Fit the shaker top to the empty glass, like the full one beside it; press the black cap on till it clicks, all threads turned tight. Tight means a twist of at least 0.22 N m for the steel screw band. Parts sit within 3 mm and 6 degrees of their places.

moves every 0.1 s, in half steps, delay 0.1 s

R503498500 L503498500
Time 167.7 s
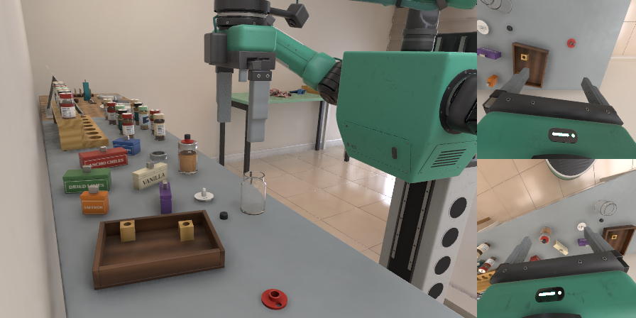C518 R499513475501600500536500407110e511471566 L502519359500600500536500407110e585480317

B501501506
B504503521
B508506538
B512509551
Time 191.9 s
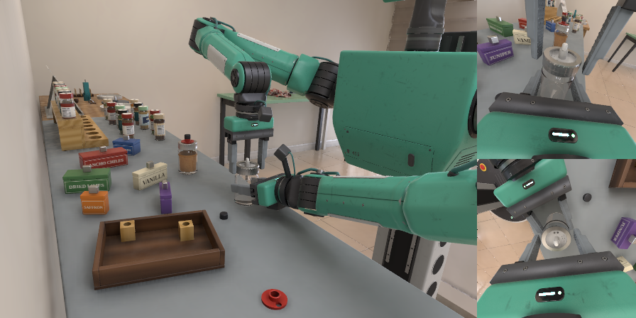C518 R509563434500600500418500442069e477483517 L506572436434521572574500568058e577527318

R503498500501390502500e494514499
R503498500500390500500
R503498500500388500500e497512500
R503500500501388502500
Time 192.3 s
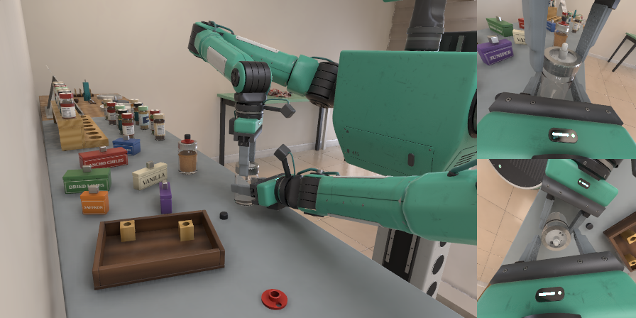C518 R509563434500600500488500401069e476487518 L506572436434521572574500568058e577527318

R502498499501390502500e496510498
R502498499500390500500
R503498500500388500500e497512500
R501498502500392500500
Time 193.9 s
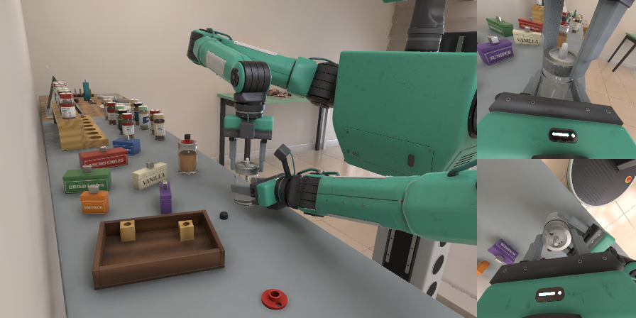C518 R509563434501600500599499483057e475491519 L506572436434521572574500568058e577527317

R502502499500602500500
R503502500500608500500e502488496
R503502500500610500500
R503502500500610500500
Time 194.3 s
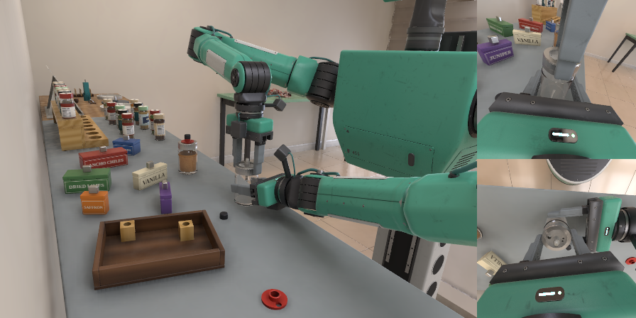C518 R509563434500600500563500422057e476489518 L506572436434521572574500568058e578527317

R503502500500610500500e502490496
R502502499500610500500
R502502499500610500500e503488495
R502502499500610500500
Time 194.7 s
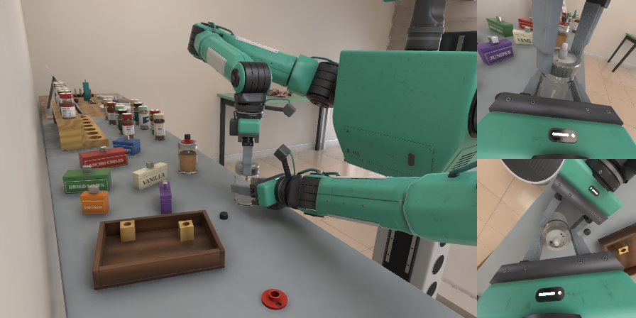C518 R509563434500600500486500401057e476487518 L506572436434521572574500568058e577527317

R502502499500610500500e502488496
R502502499500610500500
R502502499500610500500e502486496
R502502499500610500500
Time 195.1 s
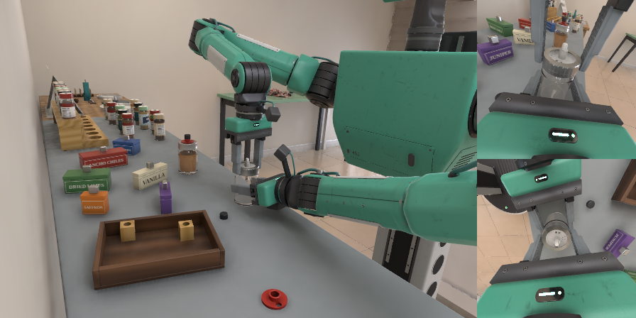C518 R509563434500600500418500443057e477484517 L506572436434521572574500568058e578527317

R502502499500610500500e503486495
R502502499498610501500
R502502499498610501500e503486495
R502502499500610500500
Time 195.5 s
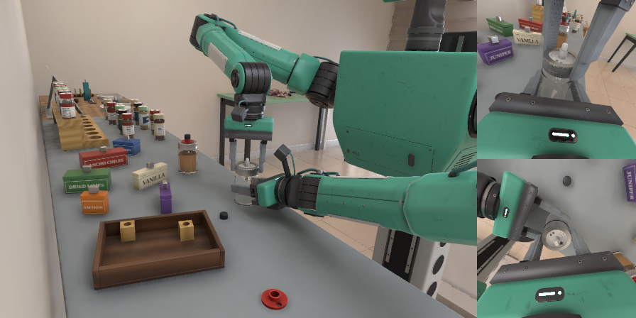C518 R509564434500600500402500521057e478481517 L506572436434521572574500568058e577527317

R502502499500610500500e504486492
R502502499500610500500
R502502499498610501500e505484496
R502502499498610501500
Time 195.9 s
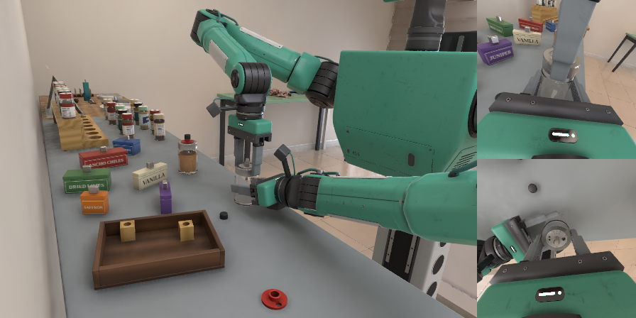C518 R509564434500600501449500586057e479478516 L506572436434521572574500568058e577527317

R502502499500610500500e505482493
R502502499499608498500
R502500499498602501500e507482492
R502500499498578501500
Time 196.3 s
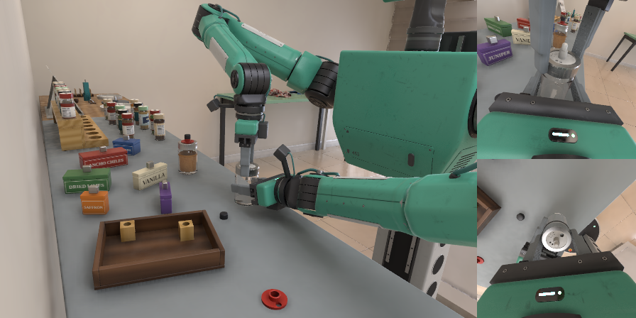C518 R509564434500600501527499596058e481474515 L507572436435521573575500567058e578527317

R503498498500540500504
L500498500
hold
hold
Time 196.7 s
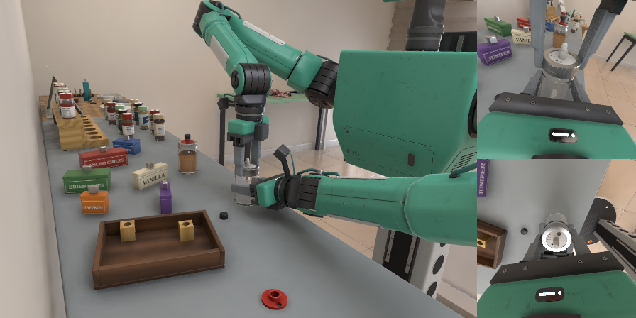C518 R509564434500600501558499582057e481472514 L507572437435521573575500567058e578527317

hold
hold
R502498499498502501513
hold
hold
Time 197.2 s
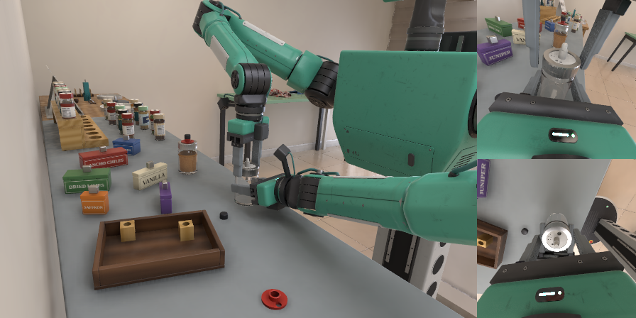C518 R509564434500600500558500581070e481472514 L506572437434521572574500567058e577527317

hold
R503486500
R503462500
R503446498
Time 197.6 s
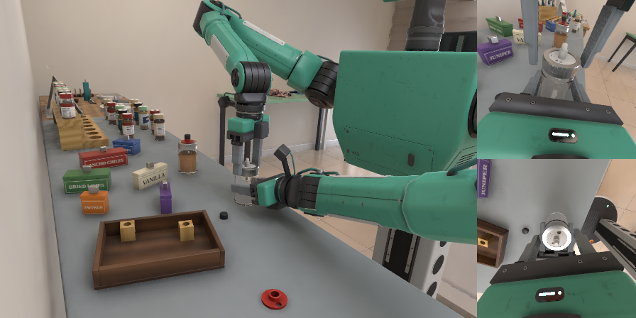C518 R509562434500600500559500581070e482471515 L506572437434521572574500568058e577526318

R503442495e515476509
R505442481500498500464e513472494
R509440463500496500500e510472471
R509438444500494500500e508470453
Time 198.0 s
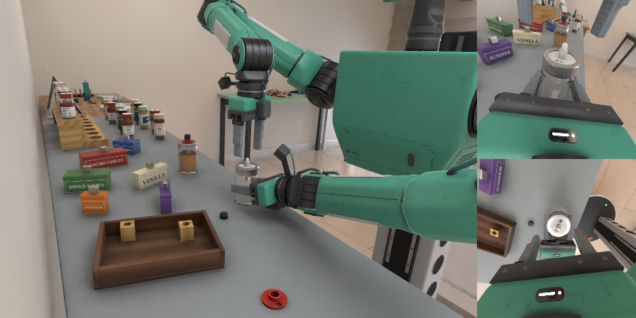C518 R509550431500600500558500582070e485466516 L506572437434521572574500568058e577526318

R510436433500494500500
R512436429500494500500
R514438430500494500500
R513446426500494500500
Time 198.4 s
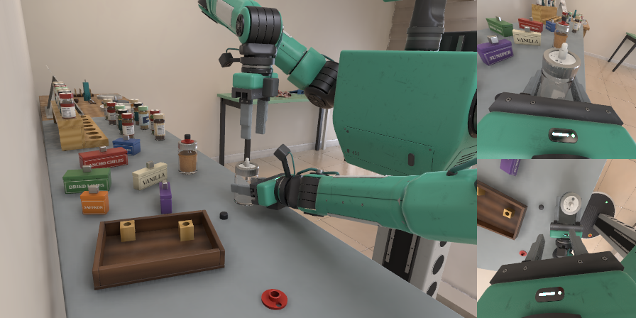C518 R511536417500600500554500584040e487459505 L506572437434521572574500568058e577526318

R512456419500494500500
R513472413500492500500
R516488411500492500500
R516512414497492500500
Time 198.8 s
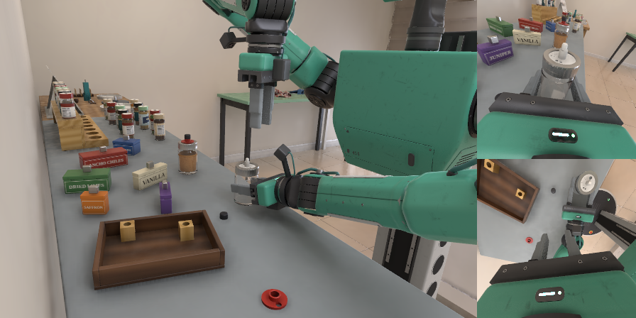C518 R513528399500600501550499587034e490456489 L506572437434521572574500568058e577526318

R512536419497492500500
R510556428498494501500
R510564436500494500500e506530424
R510566438
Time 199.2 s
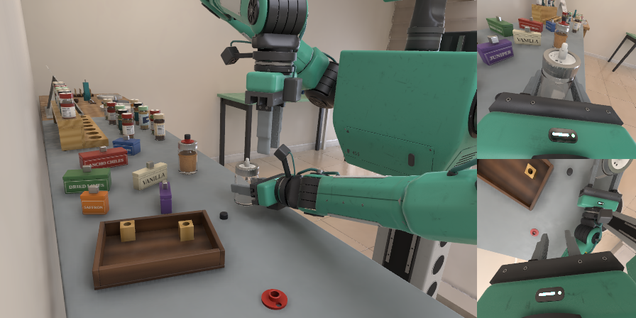C518 R516537381500600501545499589034e491459470 L506572436434521572574500568058e577526318

R510568438498496501500
R510568438498494501500
R510568438498494501500
R508566440498494501500
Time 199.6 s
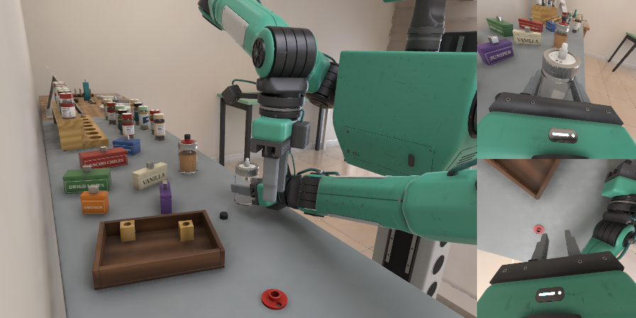C518 R517552368500600501541499591034e493467455 L506572436434521572574500568058e577526318

R509568437497494500500
R510566438499494498500
R508564443500494500500
R506558457
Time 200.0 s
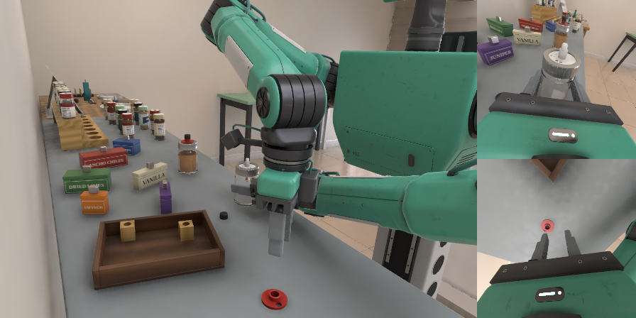C518 R519567354501600501537499593034e496479440 L506572436434521572574500568058e577526318

R504552479
R502536496
hold
hold
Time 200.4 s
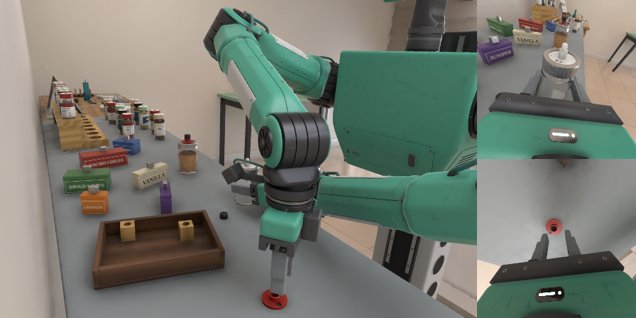C518 R520577349500600501536499593034e499487433 L506572436434521572574500568058e577526318

hold
R501498502
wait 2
R499500506
hold
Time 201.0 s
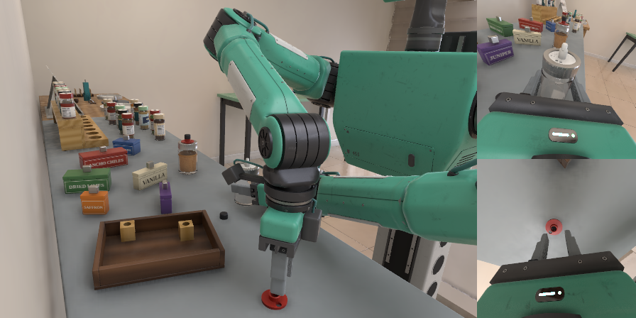C518 R520577349500600500536499593034e499487433 L506572436434521572574500568058e577526318

hold
hold
R493508501
R486518498
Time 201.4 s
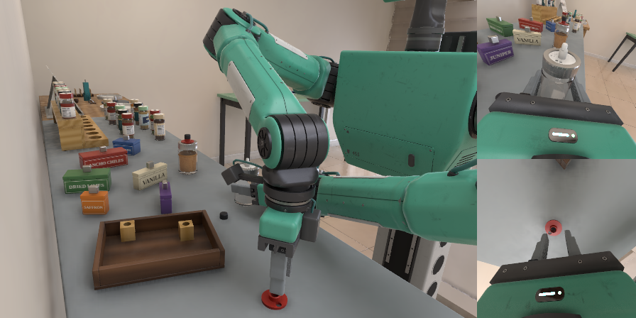C518 R519577350500600500536500593034e498487433 L506572436434521572574500568058e577526318

R489524499
R497524500
R501514502
R501504502
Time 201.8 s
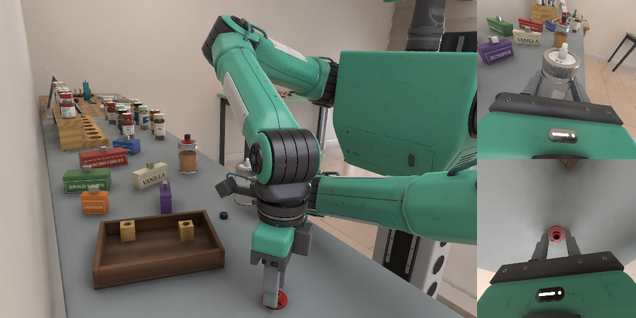C518 R517583349500600501536499593034e498490432 L506572436434521572574500568058e577526318

hold
R502498503498500501481
hold
hold
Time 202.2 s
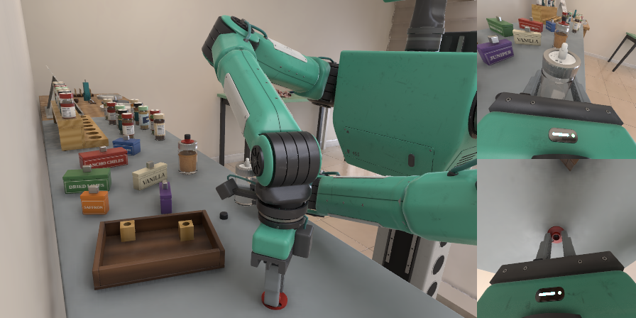C518 R517583349500600500536500593017e498491432 L506572436434521572574500568058e577526318

hold
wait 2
R499474506
R500448513500498500500
R500434528500494500500
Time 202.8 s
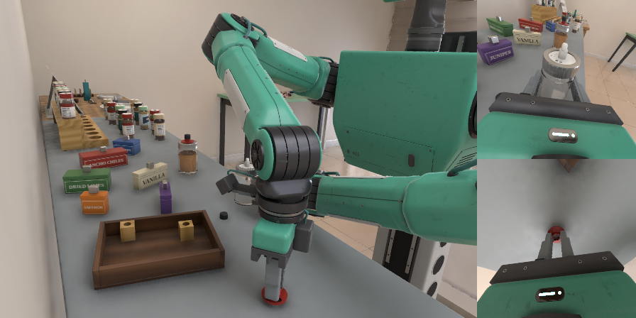C518 R517579350500600500536500593017e498489433 L506572436434521572574500568058e577526318

R498434545500492500500
R493434565500488500500
R492436580500484500500
R493440587500484500500
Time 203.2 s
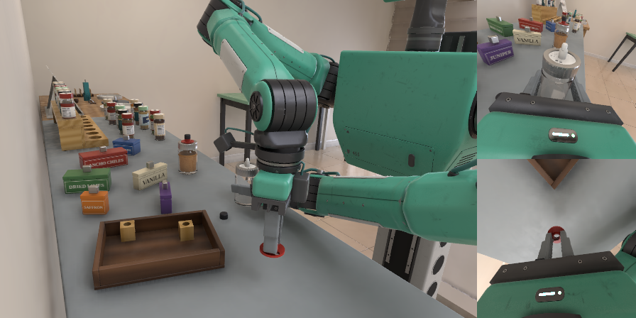C518 R516565360500600500529500596017e494479443 L506572436434521572574500568058e577526318

R494440589502484499500
R493440587502482499500
R493440587502482499500 L501498502501500502500
R491440589501484502500e487466587
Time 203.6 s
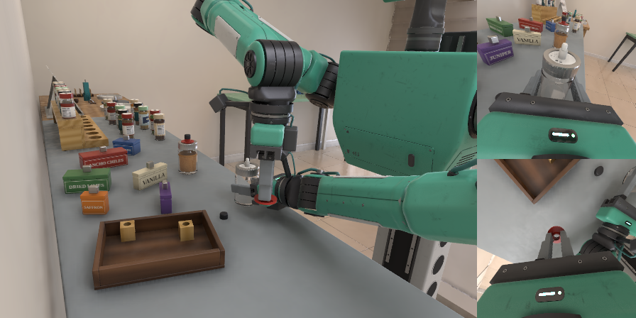C518 R515554377500600500518500598017e488470461 L506572436434521572574500568058e577526318

R491440589501484502500e491470589
R493444590502482499500e489480593
R492452593502482499500
R490472597501482502500
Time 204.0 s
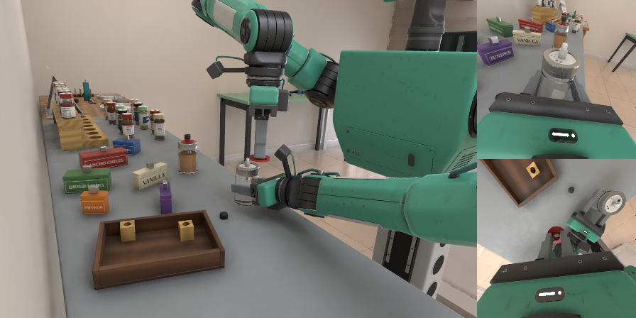C518 R512540398500600499504501600017e486464482 L506572436434521572574500568058e577527317

R493494600501482502500
R492520599502482499500
R492540593502482499500
R492548586502482499500
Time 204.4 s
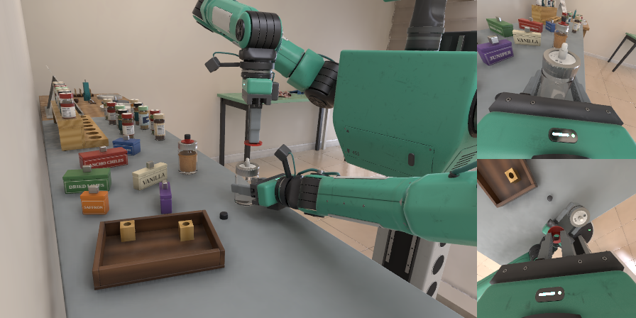C518 R510541419500600499490501600017e483466504 L506572436434521572574500568058e578527317

R493546577501484502500
R497540554501490502500e498526545
R501534527e498516517
R502528506e494512499
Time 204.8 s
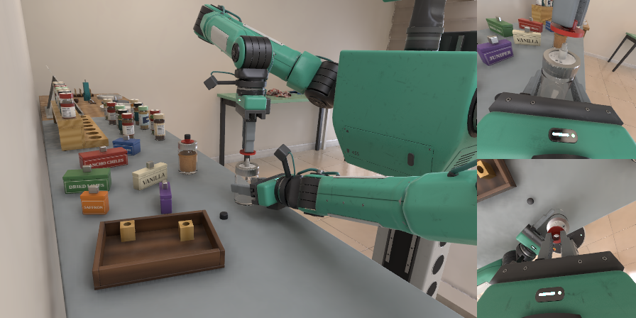C518 R508550433500600500481500598017e481474519 L506572437434521572574500568058e578527317

R503520500
R503510500
hold
hold
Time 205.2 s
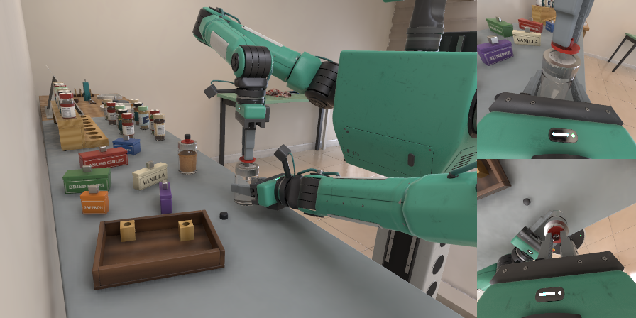C518 R508555434500600500481500598017e481476519 L506572437434521572574500568058e577527318

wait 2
R503498498
hold
R503498498
hold
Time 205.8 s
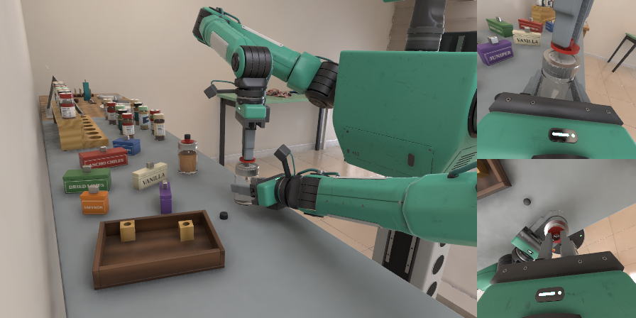C518 R509555434500600500481500598017e481476519 L506572437434521572574500568058e577527318

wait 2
R502502499
R499504498
R500502497
R503500498
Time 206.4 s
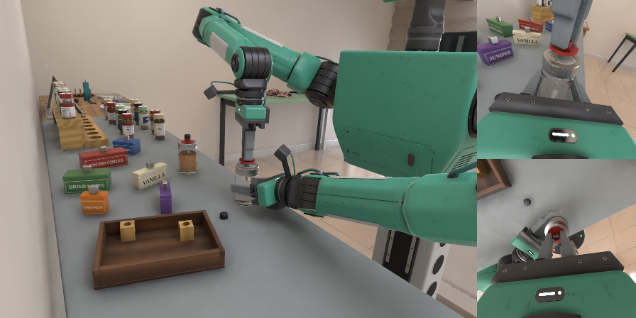C518 R508556434500600500481500598017e480476518 L506572437434521572574500568058e577527318

R506500501
hold
R502500503
hold
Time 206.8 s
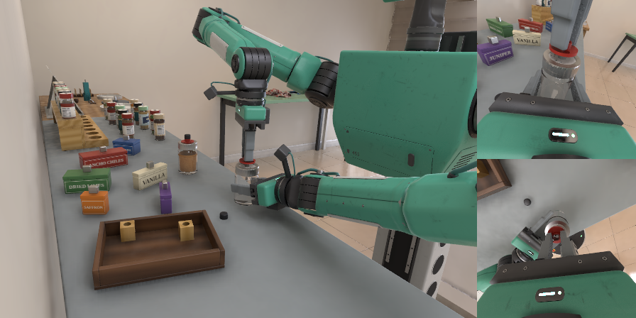C518 R509556433500600500481500598017e480476518 L506572437434521572574500568058e577527318

R500500500
R499502498
R502506499
R504512499
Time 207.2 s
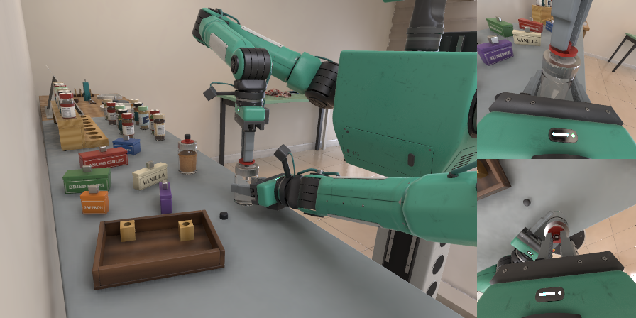C518 R508556434500600500481500598017e480476518 L506572437434521572574500568058e577527317

R504512499
R503510500
hold
hold
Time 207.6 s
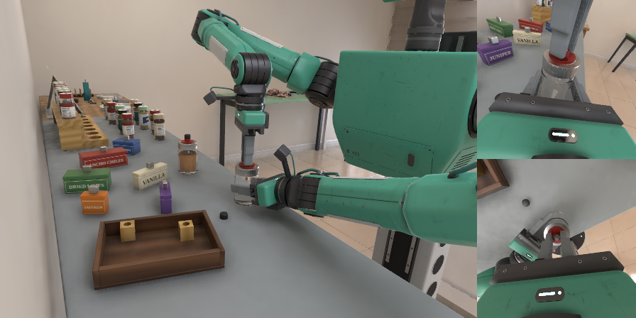C518 R508559434500600500481500598017e480478518 L506572437434521572574500568058e578527317

hold
hold
R503500500500500500512
hold
hold
